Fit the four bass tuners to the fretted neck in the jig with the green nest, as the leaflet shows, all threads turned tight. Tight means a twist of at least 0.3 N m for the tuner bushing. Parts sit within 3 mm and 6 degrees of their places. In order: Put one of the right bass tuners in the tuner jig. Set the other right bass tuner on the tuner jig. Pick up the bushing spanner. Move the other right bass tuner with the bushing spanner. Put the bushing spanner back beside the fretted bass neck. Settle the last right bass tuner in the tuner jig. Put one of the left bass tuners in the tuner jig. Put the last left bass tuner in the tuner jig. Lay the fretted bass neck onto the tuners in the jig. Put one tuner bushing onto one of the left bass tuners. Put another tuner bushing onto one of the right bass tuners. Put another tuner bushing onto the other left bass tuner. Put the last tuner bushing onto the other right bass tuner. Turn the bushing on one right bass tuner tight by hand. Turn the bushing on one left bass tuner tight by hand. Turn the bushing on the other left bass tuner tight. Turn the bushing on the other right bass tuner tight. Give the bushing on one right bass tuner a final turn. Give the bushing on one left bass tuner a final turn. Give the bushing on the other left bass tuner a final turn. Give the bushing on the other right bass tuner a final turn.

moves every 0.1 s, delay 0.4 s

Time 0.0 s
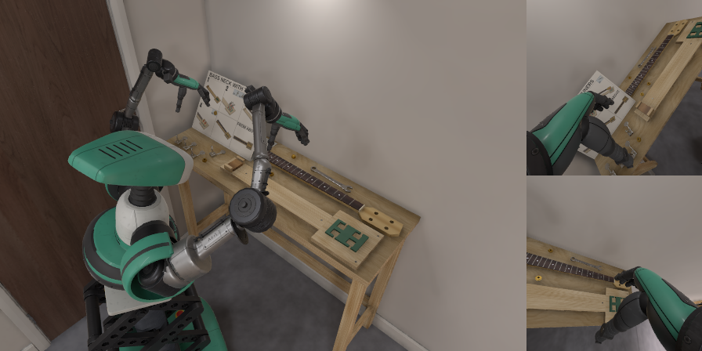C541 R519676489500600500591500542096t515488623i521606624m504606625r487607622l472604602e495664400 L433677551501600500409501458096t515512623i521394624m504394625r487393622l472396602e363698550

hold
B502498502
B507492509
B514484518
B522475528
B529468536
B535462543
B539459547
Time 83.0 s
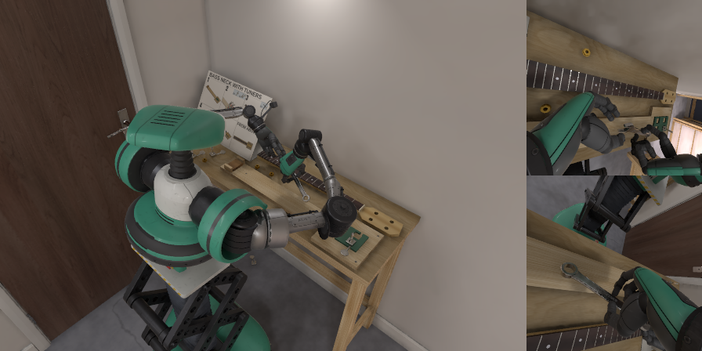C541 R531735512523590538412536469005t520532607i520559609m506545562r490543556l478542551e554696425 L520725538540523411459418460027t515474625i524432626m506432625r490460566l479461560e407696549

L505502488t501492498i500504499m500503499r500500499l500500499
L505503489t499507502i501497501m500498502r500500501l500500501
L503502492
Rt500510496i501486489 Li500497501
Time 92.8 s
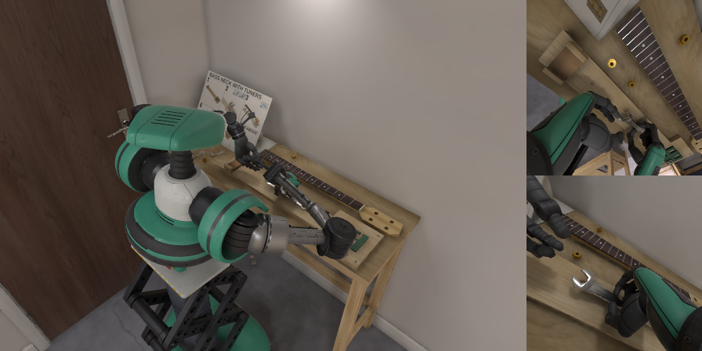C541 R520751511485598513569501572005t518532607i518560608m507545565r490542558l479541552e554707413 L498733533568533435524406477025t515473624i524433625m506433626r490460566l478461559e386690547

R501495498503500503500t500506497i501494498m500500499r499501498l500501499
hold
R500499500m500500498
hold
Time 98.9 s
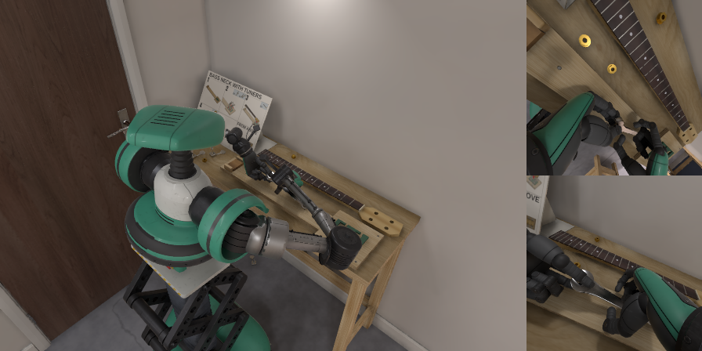C541 R521748510476595521569501572018t517523606i517570608m507543572r490541562l478540557e555707405 L510739520575528440507406466000t515461624i524446625m507445625r490457555l478458551e392693548

R502491498r500500502
R504484496l501500501
R505479495t500501500
R506474494
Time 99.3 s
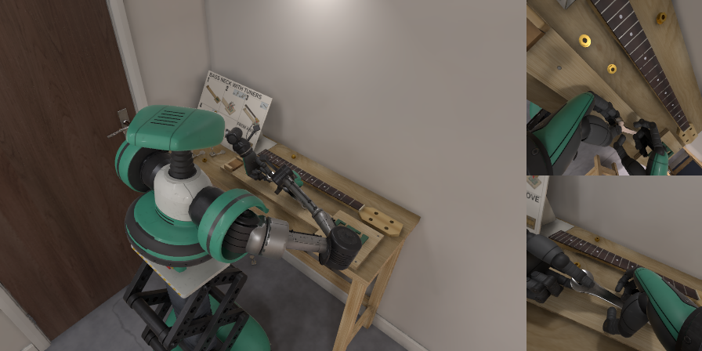C541 R521747510476595521569501572018t517523606i517570608m507543574r490541564l478540558e555706405 L510739520575528440507406466000t515461624i524446625m507445625r490457555l478458551e392693548

R507471493e504484494
R507470493
R507470493
R505477495
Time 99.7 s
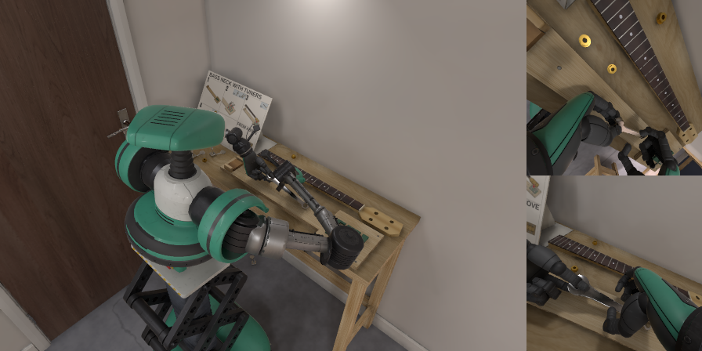C541 R523738508476595521569501572018t517524606i517570608m507543574r490541566l479539559e556703404 L510739520575528440507406466000t515461624i524446625m507445625r490457555l478458551e392693548

R503487497
hold
hold
hold
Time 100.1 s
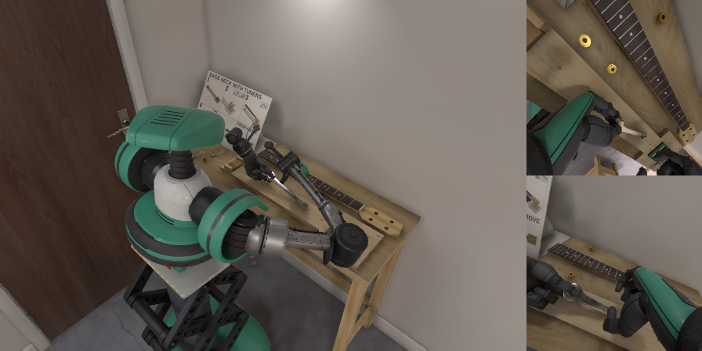C541 R525728506476595521569501572018t517524606i517570608m507543574r490541566l479539559e558698401 L510739520575528440507406466000t515461624i524446625m507445625r490457555l478458551e392693548

Lt509454467m497524485
hold
L500497500
L500494500
L500492500
L499491500
L499490500
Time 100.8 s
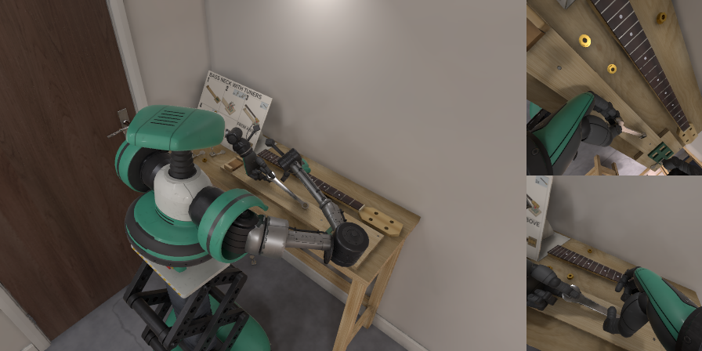C541 R526727506476595521569501572018t517524606i517570608m507543574r490541566l479539559e558697401 L510739520575528440507406466000t516461623i524446625m507445625r490457555l478458551e392693548

L500490500
L500490500
L500490499
L500492500
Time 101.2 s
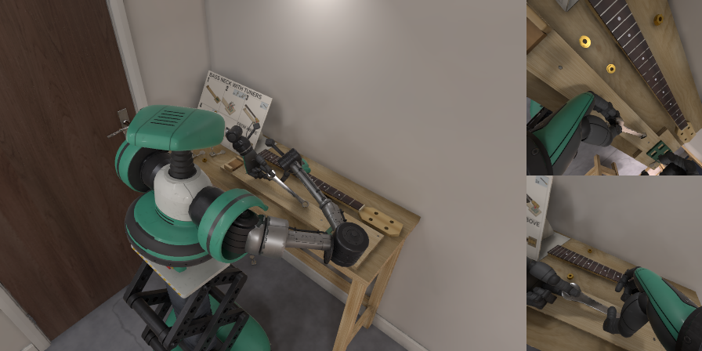C541 R526727506476595521569501572018t517524606i517570608m507543574r490541566l479539559e558697401 L510736521575528440507406466000t516460623i524446625m507445625r490457555l478458551e391692548

L500495500
hold
hold
hold
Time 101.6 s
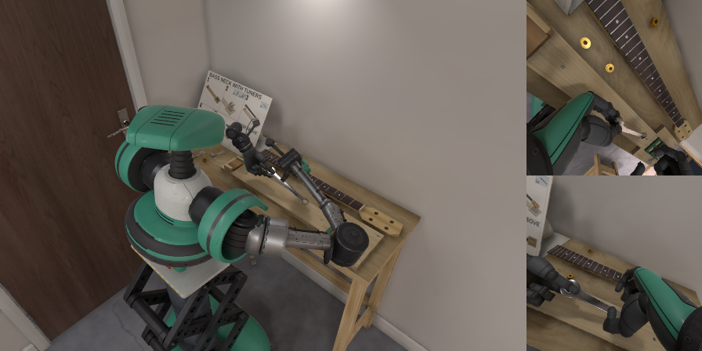C541 R526727506476595521569501572018t517524606i517570608m507543574r490541566l479539559e558697401 L510733520575528440507406466000t516460623i524446625m507445625r490457555l478458551e391691548

B497500500
B488500500
B476500500
B462500500
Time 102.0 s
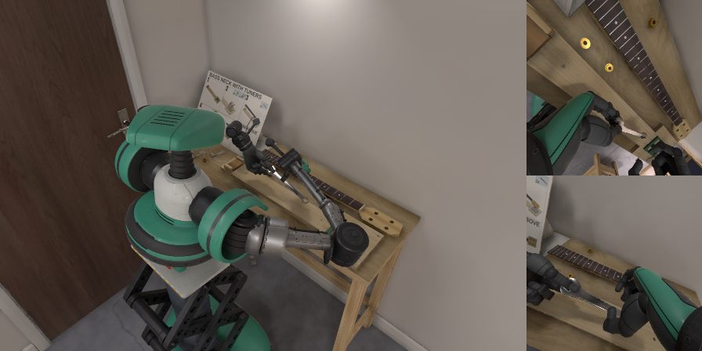C541 R526727506476595521569501572018t517524606i517570608m507543574r490541566l479539559e558697401 L510732521575528440507406466000t516460623i524446625m507445625r490457555l478458551e391691548

B451500500
B442500500
B436500500
B432500500
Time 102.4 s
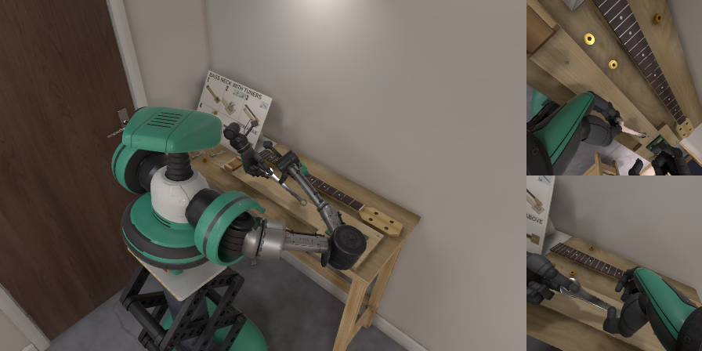C541 R521728500476595521569502572018t517524606i517570608m507543574r490541566l479539559e552697395 L505732515575528440508406466000t516460623i524446625m507445625r490457555l478458551e386691542

B431500500
B434500500
B439500500
B447500500
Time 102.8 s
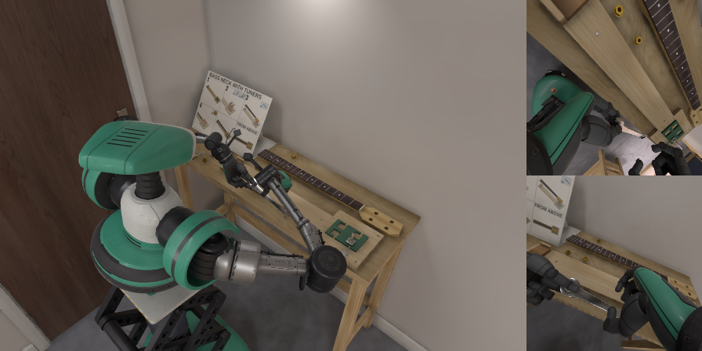C541 R503727481476595521569501572018t517524606i517570608m507543574r490541566l479539559e535697376 L487732496575528440507406466000t516460623i524446625m507445625r490457555l478458551e369691524

B458500500
B470500500
B484500500
hold
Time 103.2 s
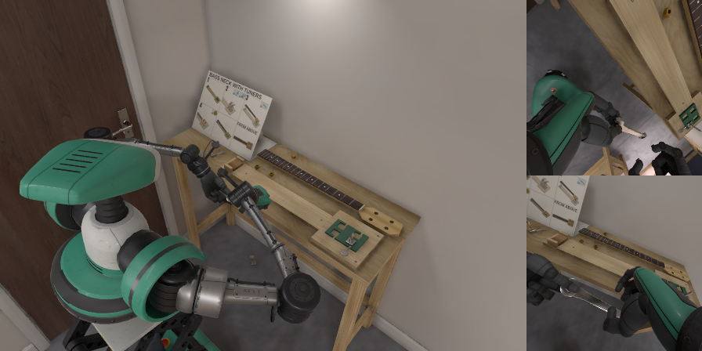C541 R486727462476595521569501572018t517524606i517570608m507543574r490541566l479539559e518697358 L470732477575528440507406465000t516460623i524446625m507445625r490457555l478458551e352691505

hold
hold
hold
hold
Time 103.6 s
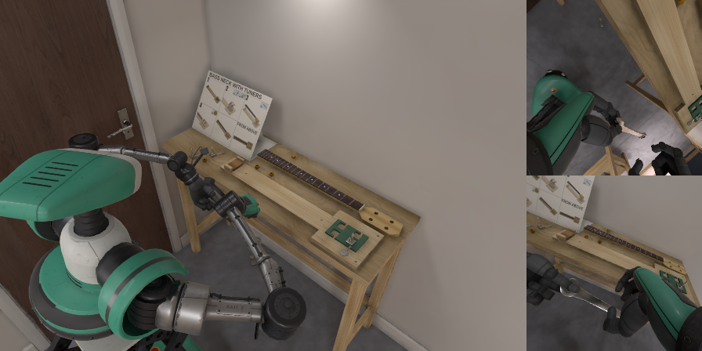C541 R481727456476595521569501572018t517524606i517570608m507543574r490541566l479539559e513697352 L465732471575528440507406465000t516460623i524446625m507445625r490457555l478458551e347691499

hold
hold
hold
hold
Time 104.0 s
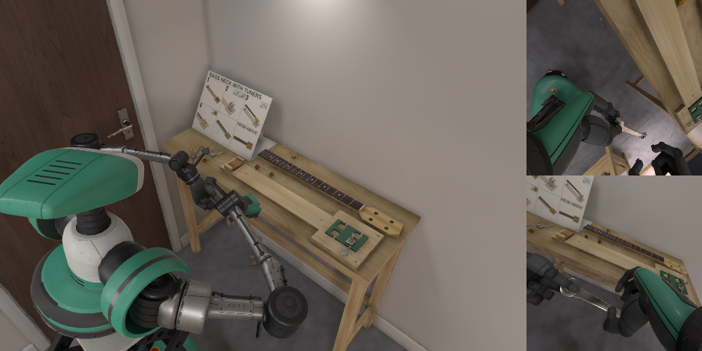C541 R481727457476595521569501572018t517524606i517570608m507543574r490541566l479539559e513697352 L465732472575528440507406466000t516460623i524446625m507445625r490457555l478458551e347691499

hold
R512497486497498496500 L485504508500502504500
R525496473494496492500 L470509518500504508500
R533495465492495489500 L461511524500505510500i493527485m497524486
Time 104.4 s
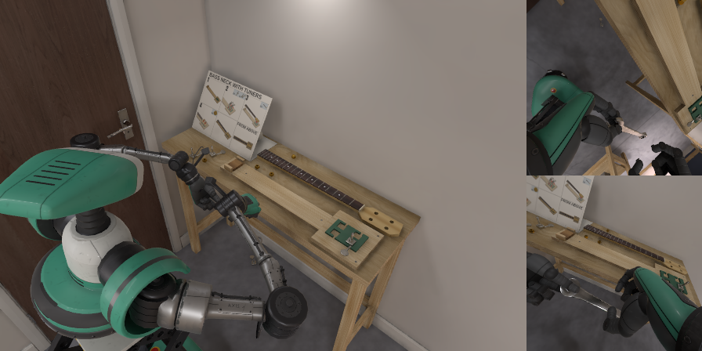C541 R481727457476595521569501572018t517524606i517570608m507543574r490541566l479539559e513697352 L465732472575528440507406466000t516460623i524446625m507445625r490457555l478458551e347691499

R531496465492495489500 L461511523500506510500
R531500466492495490500 L462513522500506511500
R529508468492494491500 L462516522500505511500
R524521472493493492500 L464522519501504510500
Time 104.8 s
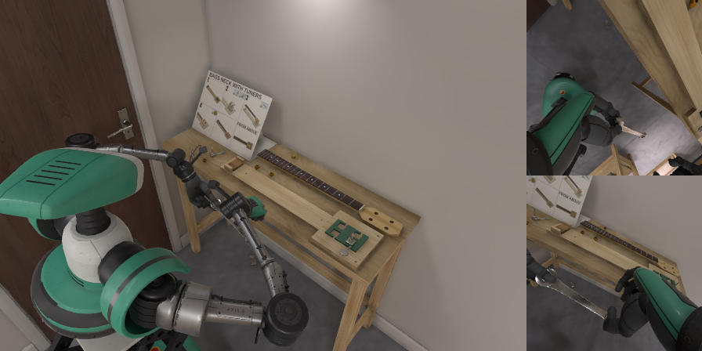C541 R491726446486598512565500576018t517524606i517570608m507543574r490541566l479539559e513694344 L454736478568536436516408465000t516460623i524446625m507445625r490457555l478458551e341690498

R517533478495493494500 L465528517502503509500
R509542486497494496500 L469535512503501508500
R504545492498494498500 L472540509503499507500
R500547495499494499500 L476544504504497506500e492503496
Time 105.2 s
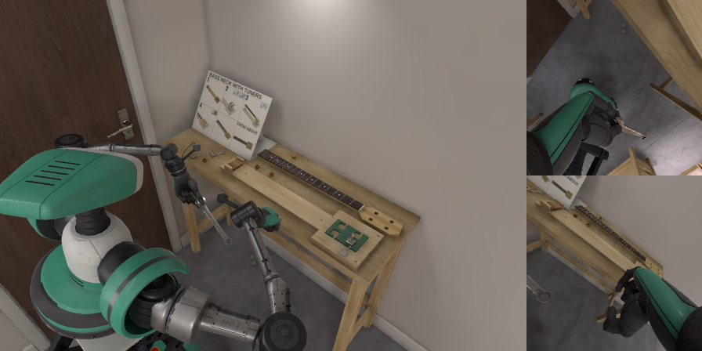C541 R502732434497600502558500581018t517524606i517570608m507543574r490541566l479539559e510691330 L438744486558545433526411463000t516460623i524446625m507445626r490457555l478458551e334690496

R498548496500494499500 L478546502505496506500
R498549497500495500500e499507499 L480546501505496505500
R498549497500495500500e499509501 L480547500505496505500t508455468i493528483
R498548498501494500500 L481547501505496504500
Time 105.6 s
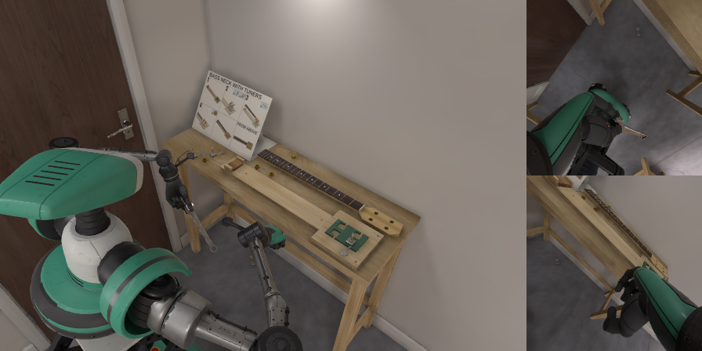C541 R504750431500600500551500586018t517524606i517570608m507543574r490541566l479539559e508694325 L427761490555554436535416459000t516460623i524446625m507445626r490457555l478458551e329692494

R497549497501494500500 L481547501505496504500
R497549498500494499500 L480548501505495504500
R497549499500494499500 L481547501505494504500
R496548500500492499500 L482547502504491504500
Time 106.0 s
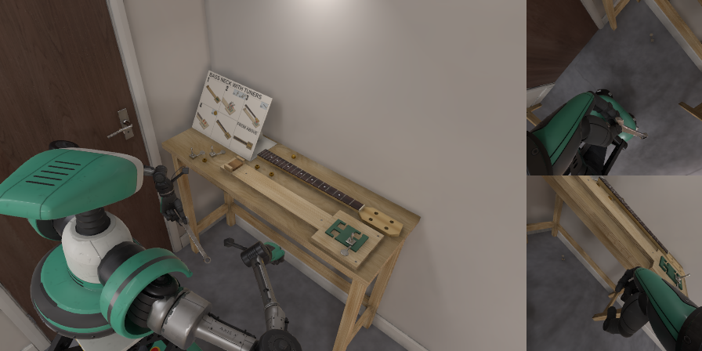C541 R503767430500600500545500589018t517524606i517570608m507543574r490541566l479539559e507698325 L421778490554561442542421456000t516460623i524446625m507445626r490457555l478458551e328695493

R494548501500491498500 L483546502503489504500
R492547503500490496500 L484544502502486503500e508513500
R491546504500488495500e498521518 L485542502502485502500e509513500
R491543506499487495500 L487539502502484501500
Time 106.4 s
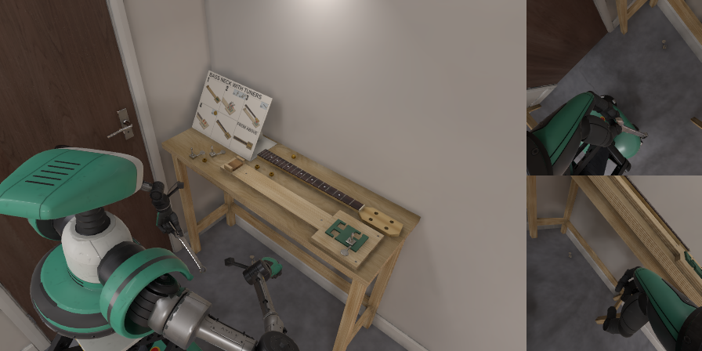C541 R502787429501600499536500593018t517524606i517570608m507543574r490541566l479539559e507705329 L413798491555567451550426455000t516461623i524446625m507445626r490457555l478458551e329700492

R490540508499487494500 L489536502501484501500
R489537508499487494500 L490533503501483501500
R489534508499486494500 L491531502500483500500
R489532509499486494500 L491530502500484500500
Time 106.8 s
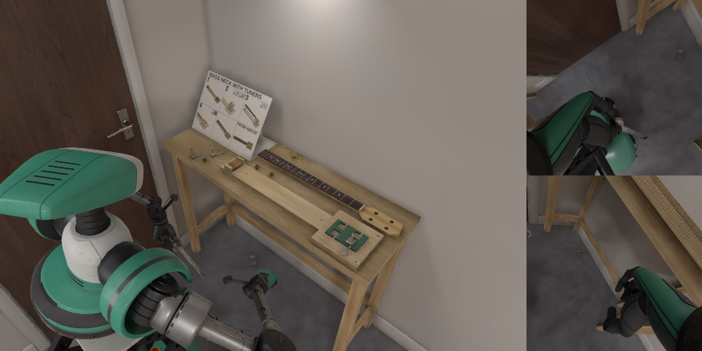C541 R499806431507600499520500598018t517524606i517570608m507543574r490541566l479539559e506714335 L408816493562570464561429465000t516461623i524446625m507445626r490457555l478458551e332706492

R488531509500486493500 L492529503500484500500
R488531509500487493500 L493529503501484500500
R489531509499487494500 L494529502500484500500e503524487
R489531509499487494500 L494529501500484500500e495532477
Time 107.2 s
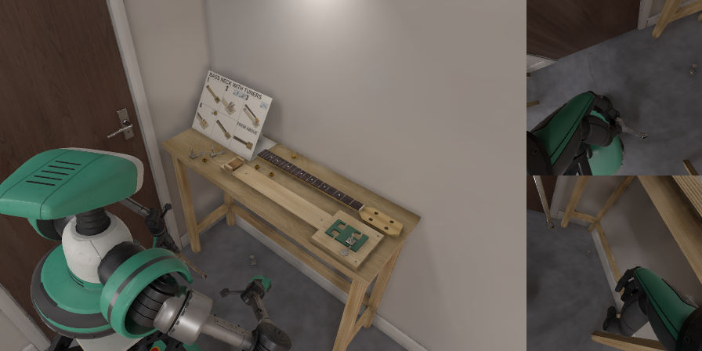C541 R495821434515599499501500600018t517524606i517570608m507543574r490541566l479539559e503722343 L404829494568570479567429480000t516461623i524446625m507445626r490457555l478458551e335713490

R489530508499486493500 L493530502500483500500e491536470
R489529507499487494500 L492529502501484500500e492535469
R491526508499488495500 L493525502501486500500e496530471
R494518506500492496500 L494517501500490500500e499519480
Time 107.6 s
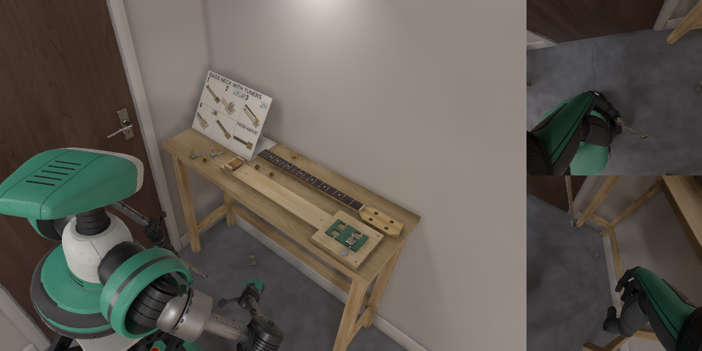C541 R491833438524597502483502598018t517524606i517570608m507543574r490541566l479539559e498729352 L402841496571570494570429495000t516461623i524446625m507445626r490457555l478458551e336723485

R497508503 L497508501500495500500e500509490
R499502500 Le500504496
R500501499500500500500 L500500500
R500500500
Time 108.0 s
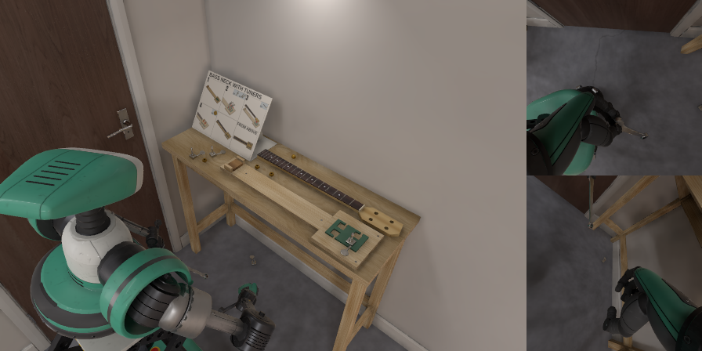C541 R487844441530595505467505594018t517524606i517570608m507543574r490541566l479539559e493734359 L399851497570571508570429509000t516461623i524446625m507445626r490457555l478458551e335735474

hold
hold
hold
hold
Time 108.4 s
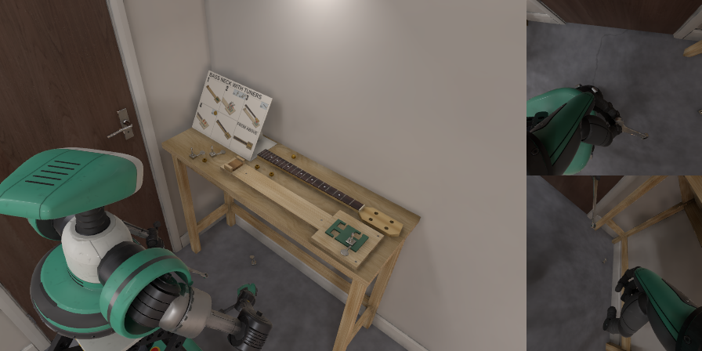C541 R487844441531595506466505594018t517524606i517570608m507543574r490541566l479539559e493735359 L399852497570571509570429509000t516461623i524446625m507445626r490457555l478458551e335735473

hold
R500503499e501503500 L500502500e497506496
R499508499e501509498 L499507499e495513492
R499514499e501517496 L499514498500499500500e494520491
R499518499e501523495 L499518499e494525492
R500523499e501528495 L499523500e496528492
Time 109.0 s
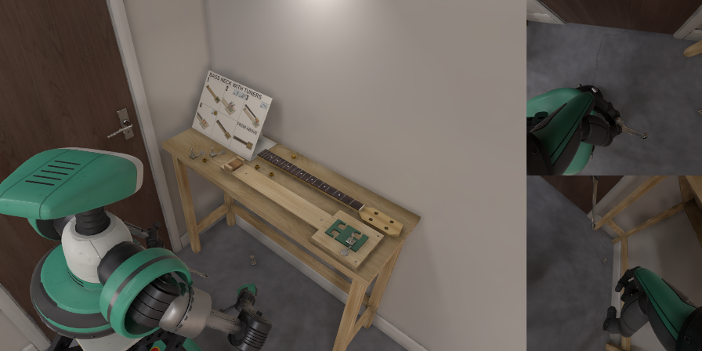C541 R487845441531595506467505594018t517524606i517570608m507543574r490541566l479539559e493735360 L399852498570571509570429509000t516461623i524446625m507445626r490457555l478458551e335736472

R500527499499500500500e499531496 L499526500500500500500e498531492
R499528500e499531497 L500527500e499531492
R500525500e501529496 L500524499e498529495
R500522500e503527495 L500522499500500500500e497526497
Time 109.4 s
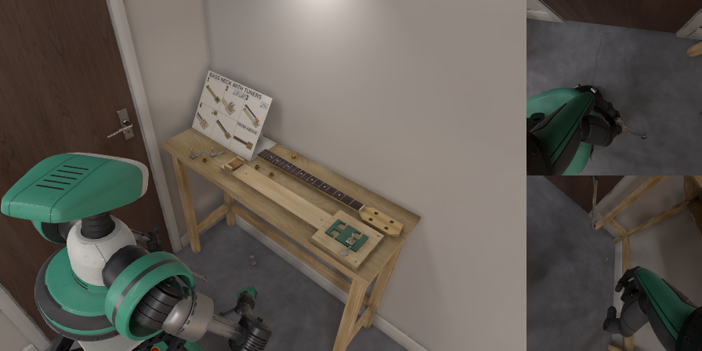C541 R486852441531595506467505594018t517524606i517570608m507543574r490541566l479539559e493744358 L398860497570571509570430510000t516461623i524446625m507445626r490457555l478458551e333746469

R500522500e503527495 L500521500e497525498
R499523500e503528496 L500523499e497526497
R500522499e504527495 L500522499e496526498
R500522500e504528495 L500522499e496526498
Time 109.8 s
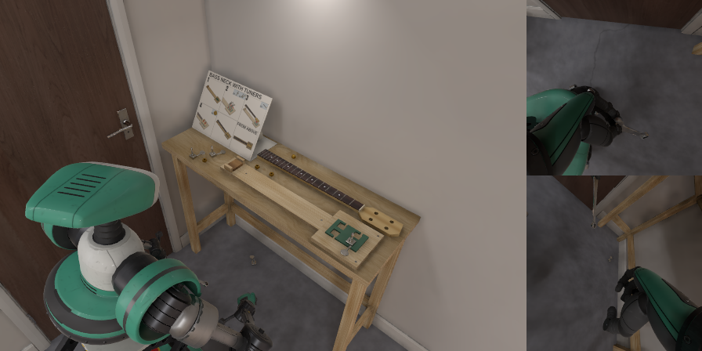C541 R486863441531595505466506594018t517524606i517570608m507543574r490541566l479539559e493756357 L398871497570571509571430510000t516461623i524446625m507445626r490457555l478458551e332757467

R500523500500500501500e503528495 L499522500e497526497
R500522500e503528495 L500522500e497526497
R501521499500500500500e504527495 L500520500e496525498
R499521500e504528495 L500521500e496525498
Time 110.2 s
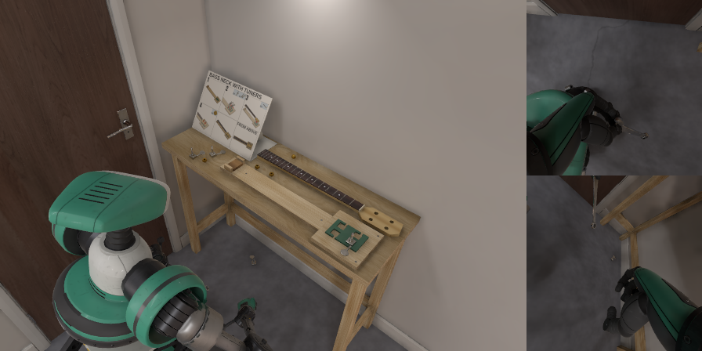C541 R486874440530595505466506594018t517524606i517570608m507543574r490541566l479539559e494767355 L398881496569572509571430510000t516461623i524446625m507445626r490457555l478458551e331768466

R500522500e504529495 L500522500e497526497
R500523500e503529495 L500522500e497527497
R501522500e503529495 L500521500e497526496
R500520500e504528495 L500520501e497525496
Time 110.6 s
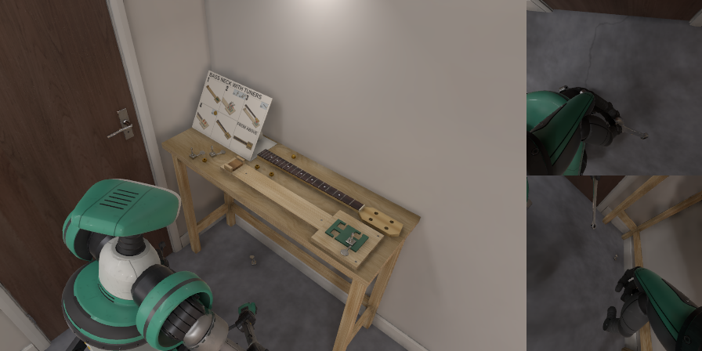C541 R486881440530595504466506594018t517524606i517570608m507543574r490541566l479539559e496778353 L398889496569571509571430510000t516461623i524446625m507445626r490457555l478458551e330778465

R501520500e504528495 L500520500e497526495
R500521501e502530495 L501521500e498527494
R500521501e502530495 L501521500e498528493
R501520501e502530494 L501520501e499528491
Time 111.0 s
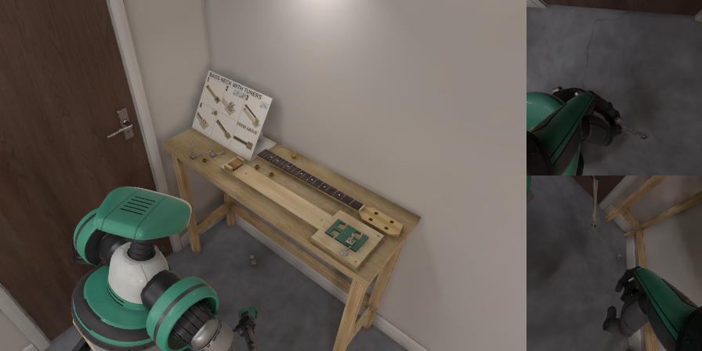C541 R486890440530595504466506594018t517524606i517570608m507543574r490541566l479539559e497790351 L398898496569572509571430510000t516461623i524446625m507445626r490457555l478458551e329789463

R502518501501500499500e503528493 L502517502t507455468e498527490
R501514502e503527493 L502513502501500499500e497525489
R502508501e501520493 L502508502e499520486
R502502501500500499500e498510495 L501503502501500499500e502513485
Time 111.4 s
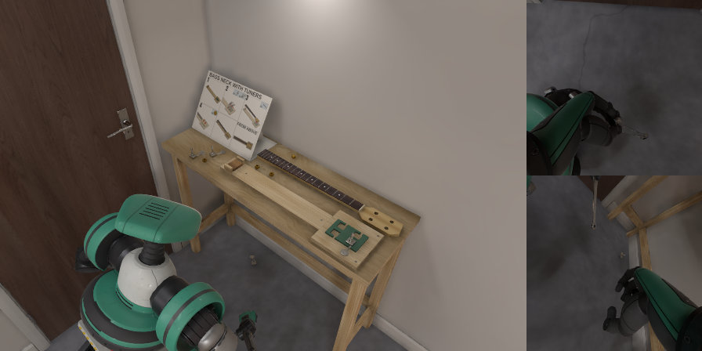C541 R486899440530595504466506594018t517524606i517570608m507543574r490541566l479539559e498802349 L398907496569572509571430510000t516461623i524446625m507445626r490457555l478458551e328800460

R501498501501500499500 L502499501e503506489
Le502502495
hold
R500502500 L499501500
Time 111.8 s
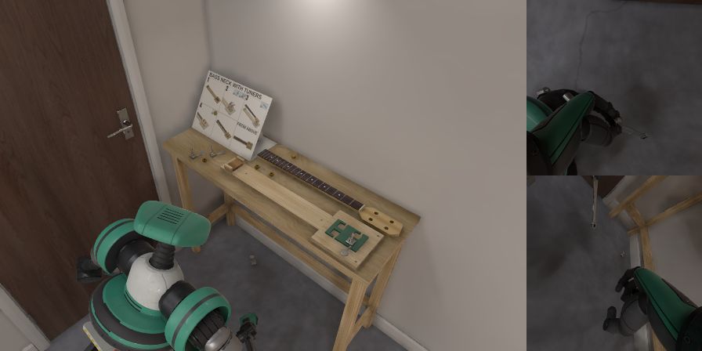C541 R487902441530595505467506594018t517524606i517570608m507543574r490541566l479539559e499810347 L399910498570571509570429510000t515461623i524446625m507445626r490457555l478458551e328808455

hold
R499503504500499500500 L501502502500499499500
R498508512501497502500 L506506506500496498500e511510491
R498513521501496503500 L511510510501494497500e518516487
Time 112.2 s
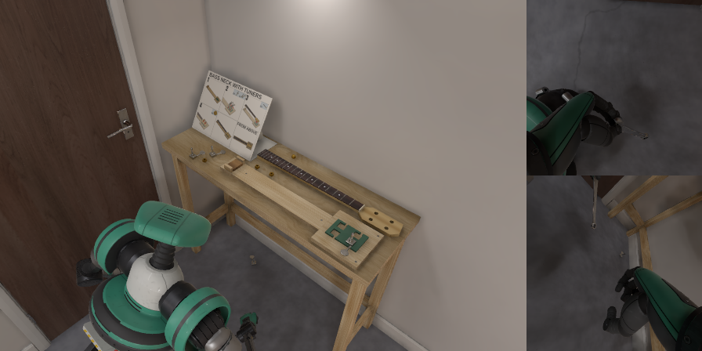C541 R487902441531595506467505594018t517524606i517570608m507543574r490541566l479539559e499810346 L399910497570571510570429509000t515461623i524446625m507445626r490457555l478458551e328809454

R499515525502495503500 L513512511501493497500e520516490
R497515525502495503500 L512513513501492496500
R497514525502495503500 L512512513501492496500
R497514525502495504500 L512512512501492497500
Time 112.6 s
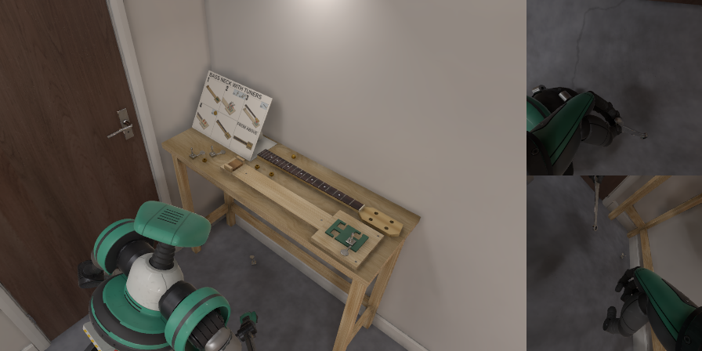C541 R486906447528596508463503593018t517524606i517570608m507543574r490541566l479539559e499811351 L402913501571569514568427513000t515461623i524446625m507445626r490457555l478458551e332812451

R498514525502495504500 L513512512501492497500
R498514524502495503500 L512512512501493497500
R497513523502496503500 L511511512501493497500
R498511519501496503500 L509509509501494497500
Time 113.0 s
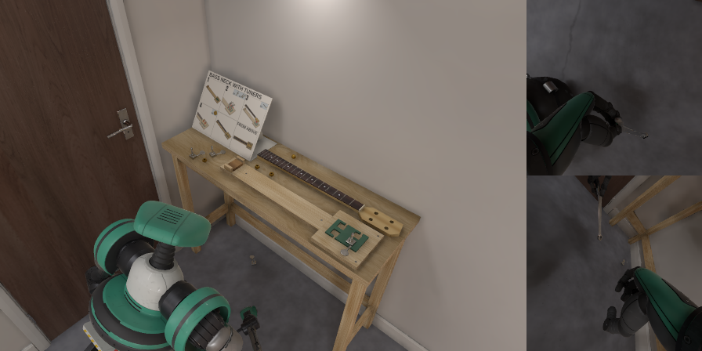C541 R485911456524596512457500590018t517524606i517570608m507543574r490541566l479539559e500813364 L406917505573565521563424518000t515461623i524446625m507445626r490457555l478458551e339817451

R499507512 L506506506
R500503506 L502502502500498499500
L500500501
hold
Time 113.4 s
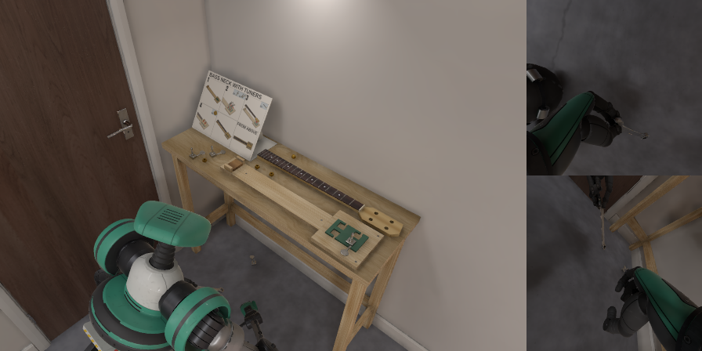C541 R484917466519597515451496587018t517524606i517570608m507543574r490541566l479539559e502813378 L411922510573562529558422523000t515461623i524446625m507445626r490457555l478458551e346821452

L500500500
hold
hold
hold
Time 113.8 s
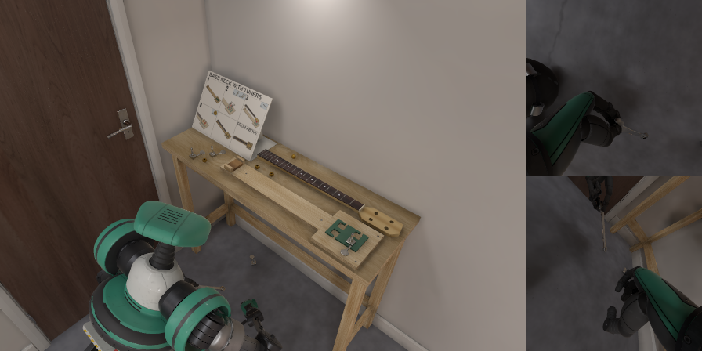C541 R484917467519597516451495587018t517524606i517570608m507543574r490541566l479539559e502812381 L412922511573562530557421524000t515461623i524446625m507445626r490457555l478458551e348821452

B502500500
B506501500
B512503500
B518504500
B523505500
B528506500
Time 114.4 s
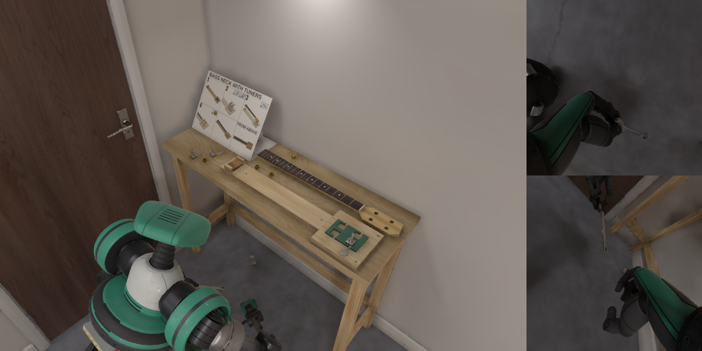C541 R484917468519597516451495587018t517524606i517570608m507543574r490541566l479539559e503812382 L412922511573561530557421524000t515461623i524446625m507445626r490457555l478458551e348821453

B532508499
B536508499
B539509500
B541509500
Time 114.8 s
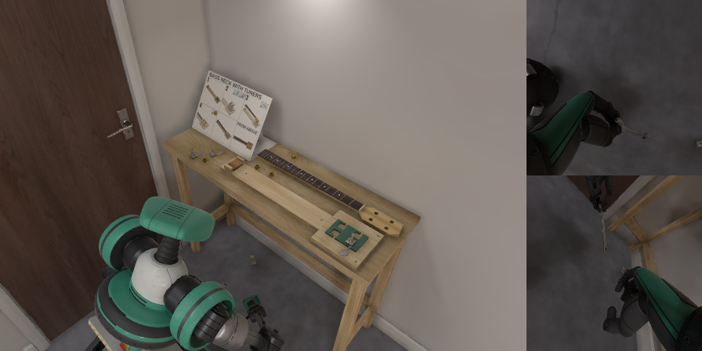C541 R488917474519597516451495587018t517524606i517570608m507543574r490541566l479539559e507812389 L416922518573562530557421524000t515461623i524446625m507445626r490457555l478458551e353821460

B543510500
B544510500
B544510500
B543509499
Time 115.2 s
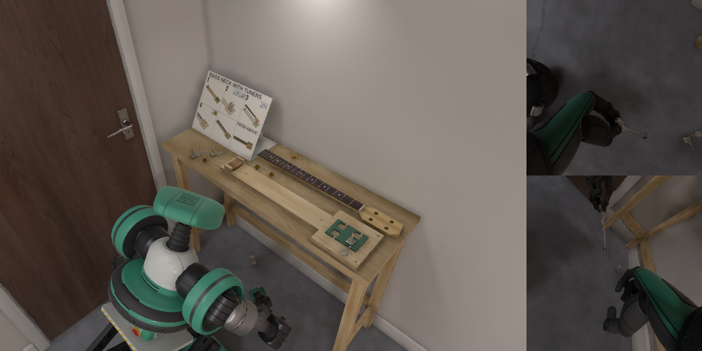C541 R496917487519597516451495587018t517524606i517570608m507543574r490541566l479539559e515812403 L423922531573562530557421524000t515461623i524446625m507445626r490457555l478458551e360821474

Lt508455469i493528483 B542509499
B539509500
B536508500
B532507500
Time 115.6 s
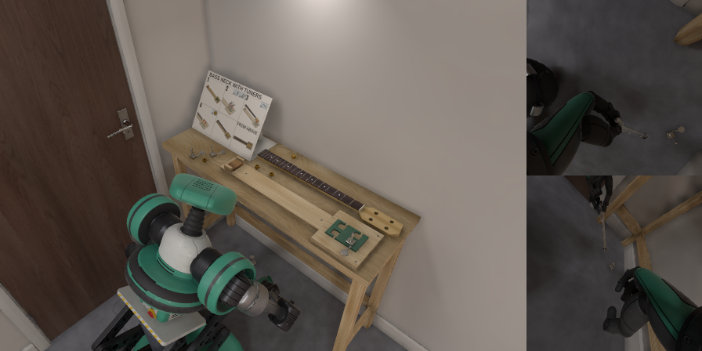C541 R505917503519597515451496587018t517524606i517570608m507543574r490541566l479539559e524812418 L432923547573562530557421524000t515461623i524446625m507445626r490457555l478458551e369821490

R500499500501500500500 B528506499
B523505500
B518504500
B513503500
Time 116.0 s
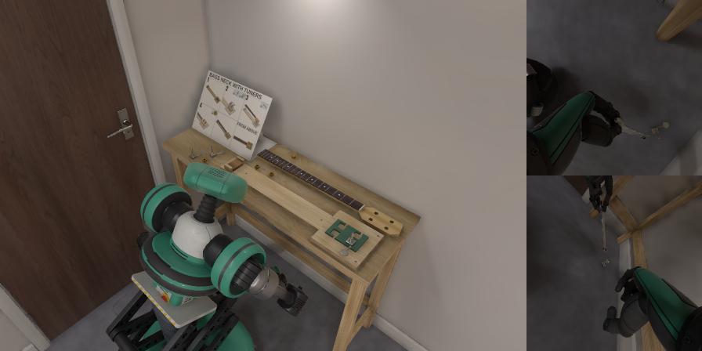C541 R513917516519597515451496587018t517524606i517570608m507543574r490541566l479539559e531812431 L441923561573562530557421524000t515461623i524446625m507445626r490457555l478458551e377821503

hold
hold
hold
hold
